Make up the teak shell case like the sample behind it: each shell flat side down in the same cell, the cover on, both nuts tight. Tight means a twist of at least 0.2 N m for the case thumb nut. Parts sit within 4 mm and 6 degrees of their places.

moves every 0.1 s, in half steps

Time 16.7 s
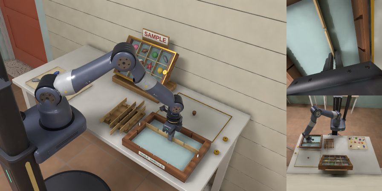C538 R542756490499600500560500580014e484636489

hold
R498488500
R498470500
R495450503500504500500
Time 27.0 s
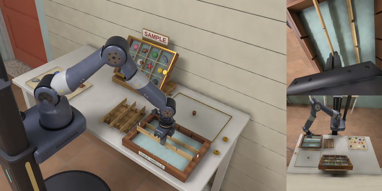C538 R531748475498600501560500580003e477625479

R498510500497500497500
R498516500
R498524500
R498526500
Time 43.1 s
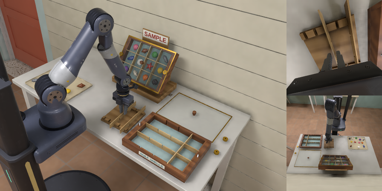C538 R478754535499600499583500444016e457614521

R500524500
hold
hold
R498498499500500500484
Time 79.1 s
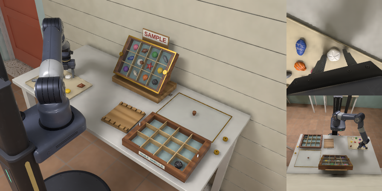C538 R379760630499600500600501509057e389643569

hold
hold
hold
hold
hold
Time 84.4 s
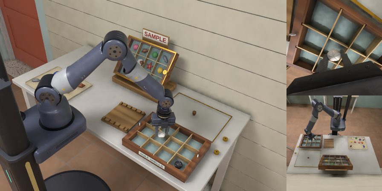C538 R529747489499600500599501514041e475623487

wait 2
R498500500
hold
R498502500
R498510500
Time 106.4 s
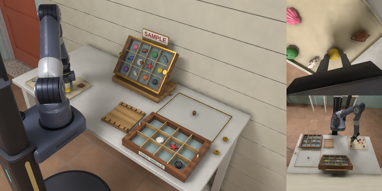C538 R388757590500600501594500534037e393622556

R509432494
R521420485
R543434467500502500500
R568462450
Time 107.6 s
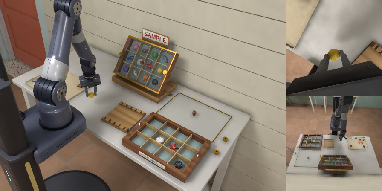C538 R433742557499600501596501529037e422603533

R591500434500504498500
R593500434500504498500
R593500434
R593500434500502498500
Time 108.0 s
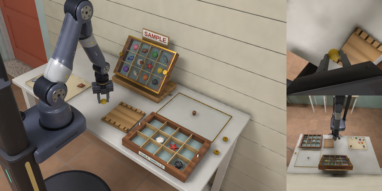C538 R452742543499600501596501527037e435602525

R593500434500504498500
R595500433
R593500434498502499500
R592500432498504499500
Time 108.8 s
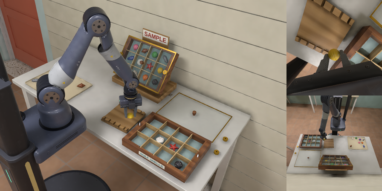C538 R491742515499600501598501522037e456606504

R593500434
R595498433500504498500
R593500434
R591500434500504500500
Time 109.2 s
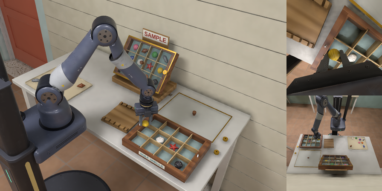C538 R511742501499600501598501520037e464612495

R591498434
R591498434
R589500435500504498500
R589500435
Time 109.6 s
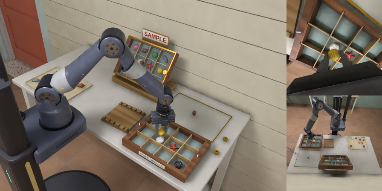C538 R531742486499600501598501518037e473620487

R589498435498504499500
R589498435
R589498435500502498500
R586500438
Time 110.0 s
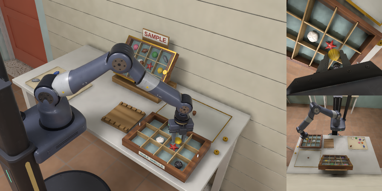C538 R551742472499600501599501516037e481632479

R570508450500502498500
R553518462
R530520478500502498500
R510518491
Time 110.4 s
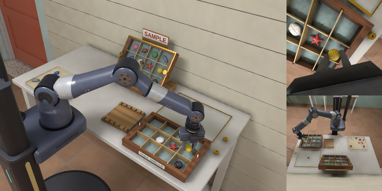C538 R560746465499600501599501515037e487645475

R500510500
hold
hold
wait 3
R496498501
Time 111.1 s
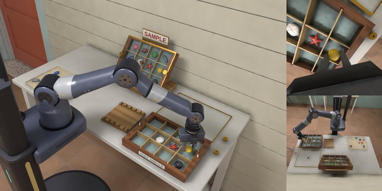C538 R560747465500600501599500515037e488646475

hold
R496496501
hold
hold
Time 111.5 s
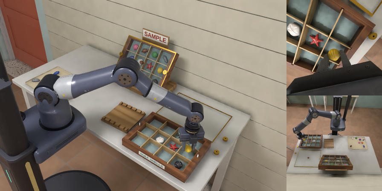C538 R560747465500600501599500515037e487645475

hold
R498512500
R498524500
R498538500
R498544500
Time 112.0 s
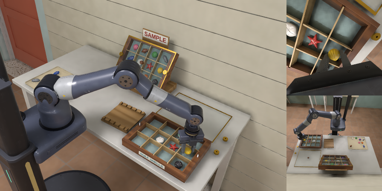C538 R560752465500600501599500515037e489649475

R496538501
R496522501500500500510
R498510500500500500506
hold
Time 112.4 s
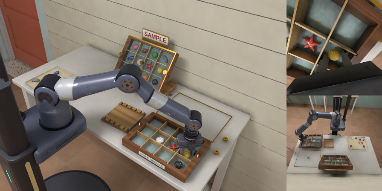C538 R560758466499600501599500515043e490653475

R498498499
hold
hold
hold
R498478500
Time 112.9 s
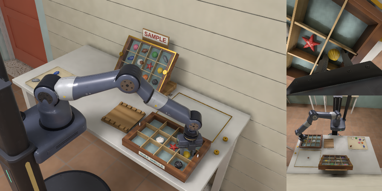C538 R560758465499600501599500515043e490652474

R497456503
R489434507
R477428514500500500513
R450446531
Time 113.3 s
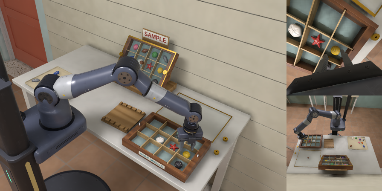C538 R558746467500600501599500514045e486642476

R423474548
R410490559
R404496561
R404500561500500502500
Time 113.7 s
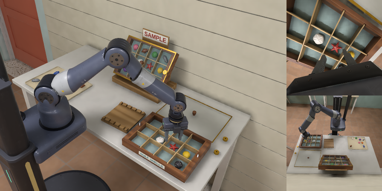C538 R540742478500600501599500514056e478626482

R402500561
R402498563
R402498563
R402498561
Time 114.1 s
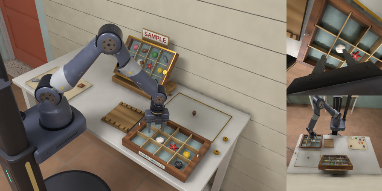C538 R519742492500600501599500514056e469616489

R404500561
R406500560
R404500561
R402498563500502502500
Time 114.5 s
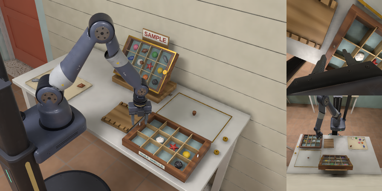C538 R498742505499600500599500514056e460609497

R404498563
R404500561
R404500561
R406500560
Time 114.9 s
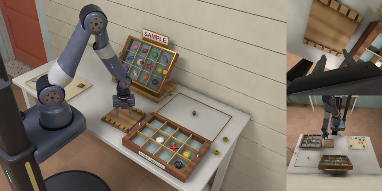C538 R478742518499600500599501514056e451604507

R404500561
R404500563
R402500563
R404498563
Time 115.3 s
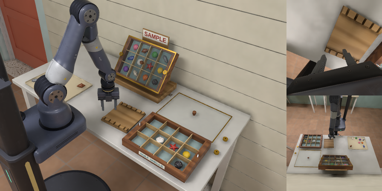C538 R457742532499600500599501514056e441602518

R404498563
R402500563
R402500563
R402500563
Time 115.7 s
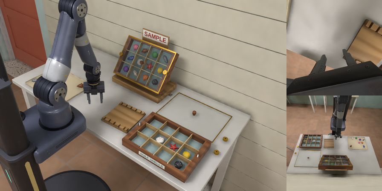C538 R436742545500600500599500514056e427601528

R402500563
R404500563
R404500563
R402498563
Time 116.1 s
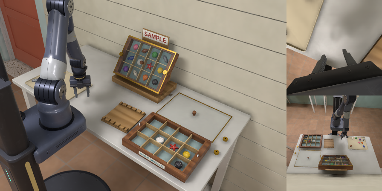C538 R416742558500600500599500514056e412602535

R402498563
R404500563
R404500563501502504500
R404498563
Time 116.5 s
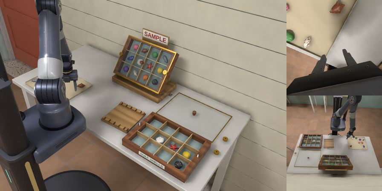C538 R395742571500600500599500513056e398605540

R402498563
R402500563
R406500562
R406498560
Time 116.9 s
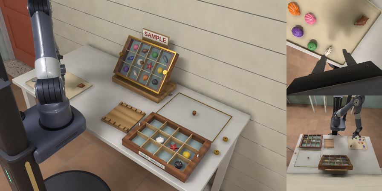C538 R374742585499600500599501513056e386610544

R404498561
R404498561
R408500560
R416504554
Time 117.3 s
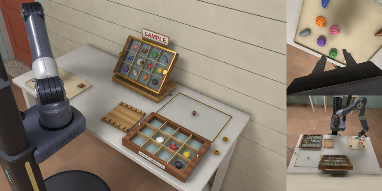C538 R353742598499600500599501513056e375618549

R432510543
R457516527
R482522511
R496516501
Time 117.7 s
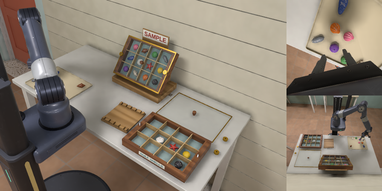C538 R343746605499600500599501513056e370626553

hold
hold
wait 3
R504498499
hold
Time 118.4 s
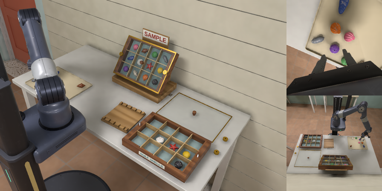C538 R343747605499600500599501513056e370626553

hold
hold
R501512498
R502528500
R502544501
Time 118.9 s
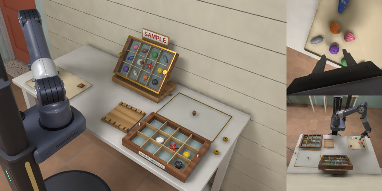C538 R343750605499600500599501513056e369628554

R502552501
R502542500
R502526500
R502510500502500500500
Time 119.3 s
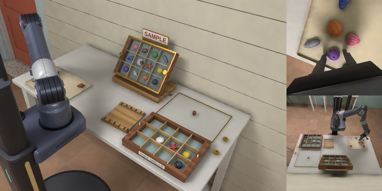C538 R344759606499600500599501513056e368634557

hold
hold
R501498498500500500479
hold
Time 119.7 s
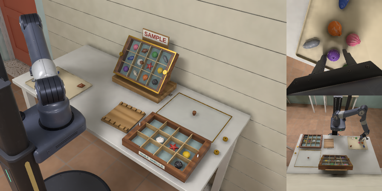C538 R344759606499600501599500513052e368634557

hold
hold
hold
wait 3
R500480498
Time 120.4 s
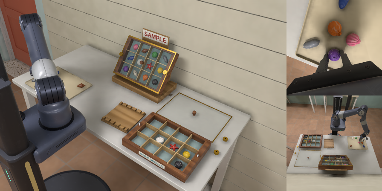C538 R344759606499600501599500513039e368634557

R501458498
R509432494
R519418485
R539432468
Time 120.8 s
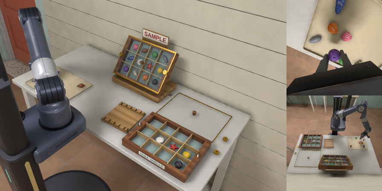C538 R346744604499600501599501513039e371625552

R562460452
R580484441
R587494435
R588500431
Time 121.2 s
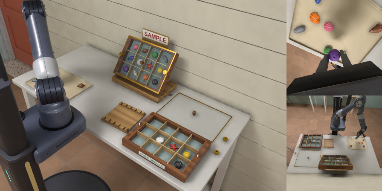C538 R363741591499600501599501513039e380614546

R588500431
R589498433
R589498433
R589500433
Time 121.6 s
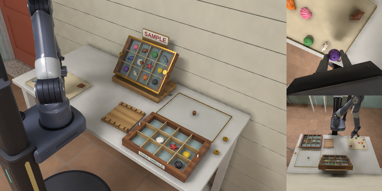C538 R382741576499600501599501513039e390607541

R587500433
R589500433
R590500432
R590498432
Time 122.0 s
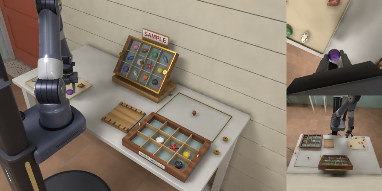C538 R401741562498600501599501513039e401602536

R590498430
R589500433
R589500433
R590500432
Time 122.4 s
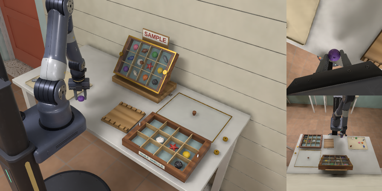C538 R420741547498600501599502513039e414600531

R590500432
R590500432499500496500
R590500432
R590500430
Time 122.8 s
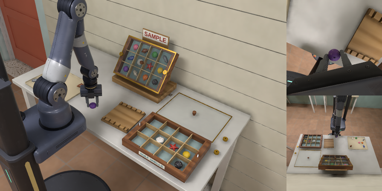C538 R438741533499600501599501513039e429599523

R592500430
R592500432
R590500432498500499500
R590500430
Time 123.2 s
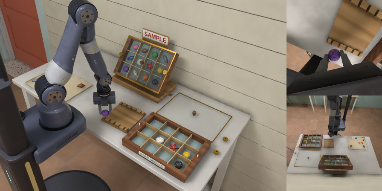C538 R457741518499600501599501513039e442600510

R590500432
R590498432
R590498432
R590500432
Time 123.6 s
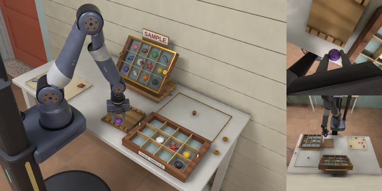C538 R476741504499600501599501513039e451602499

R590500432
R592500432
R589500435
R577506444
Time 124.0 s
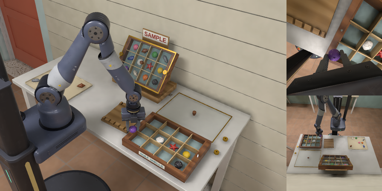C538 R495742490499600501599501513039e458606489

R559512455
R536518472
R516520488
R504512499
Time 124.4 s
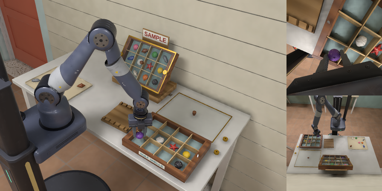C538 R502746485499600501599501513039e464611485

hold
hold
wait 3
R496500501
hold
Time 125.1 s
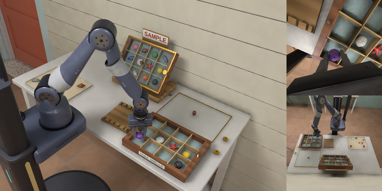C538 R501746485499600501599501513039e464611485

hold
hold
R498512499
R498526499
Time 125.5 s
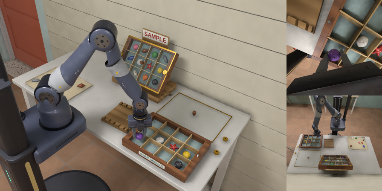C538 R501748485499600501599501513039e465612485

R498540500
R498546500
R498540500498500499500
R498526500498500499510
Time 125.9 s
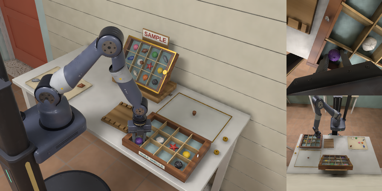C538 R501756485499600500599501513039e471618485

R498510500500500500506
hold
hold
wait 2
R500480500
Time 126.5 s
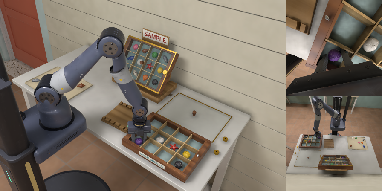C538 R501757485499600500599501513045e472619485

R498458500
R489438507
R475432516500502500509
R449452535500504500500
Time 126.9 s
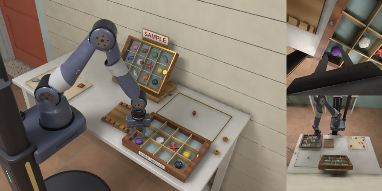C538 R499745486500600500599500512045e463610486

R424478552500506500500
R412494561500508500500
R409498564500508500500
R407500566502506501500
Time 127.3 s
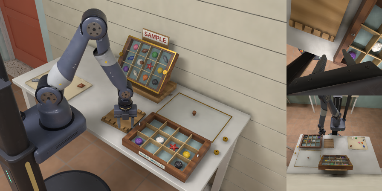C538 R484743497500600500600500508054e455604495

R407500566502506501500
R407500566500508500500
R405500567500508500500
R407500566502506501500
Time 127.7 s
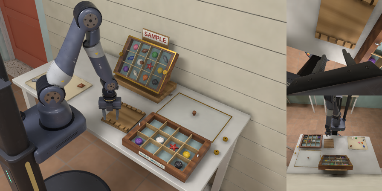C538 R461743513500600499600500502054e446601506

R407500566502506501500
R407500566502508501500
R405500567502508501500
R405500567500508502500
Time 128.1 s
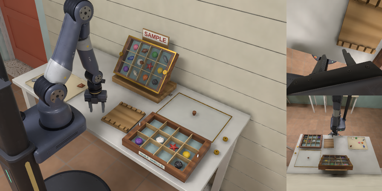C538 R441743527500600500600500496054e434600520

R408498568500506502500
R407498566502506501500
R405500567502508501500
R405500567500508502500
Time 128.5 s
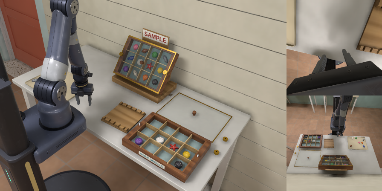C538 R421742541501600500600499491054e417600530

R405500567501506504500
R405500567501506504500
R407500566500508502500
R408498568502508501500
